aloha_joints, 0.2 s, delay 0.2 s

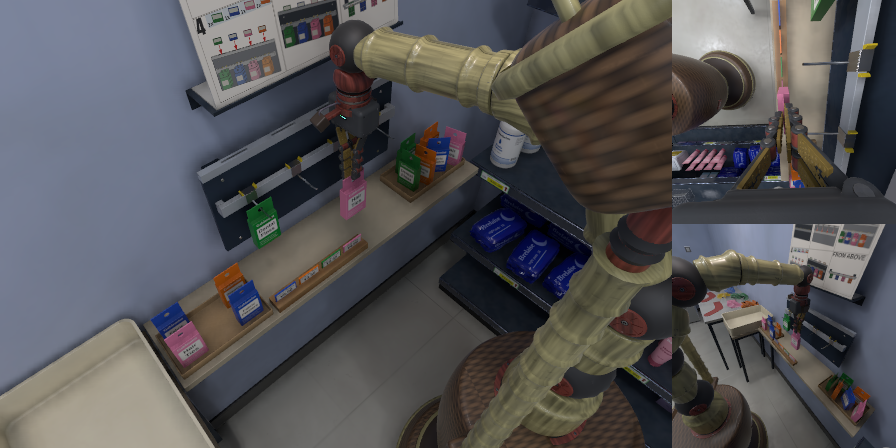R joints -28 -3 26 76 1 80 93, 504 251 276, 0 1 -100, 91 42 0, 2. Torso joints 23. Base. Camera -162 465 935, 62 -16 -77, -29 -96 -3
[-0.480, -0.050, 0.461, 1.332, 0.010, 1.392, 1.620, 0.01, 0.023, 0.000, 0.000, 0.000]

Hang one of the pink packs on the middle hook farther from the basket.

[-0.408, -0.010, 0.449, 1.296, -0.001, 1.400, 1.550, 0.00, 0.023, 0.000, 0.000, 0.000]
